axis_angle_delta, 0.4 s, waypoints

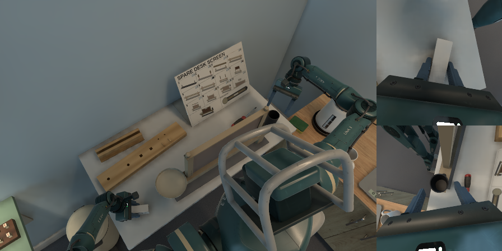R 345 -456 245, -21 48 -85, 91 41 1, 72. L 370 290 23, -19 -36 -91, -89 46 0, 38. Base. Camera 14 256 1220, 42 -29 -86, -56 -83 0

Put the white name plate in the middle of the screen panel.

left position: 0.0 0.0 0.0; gripper: 0.0
base: 0.0 0.0 0.0
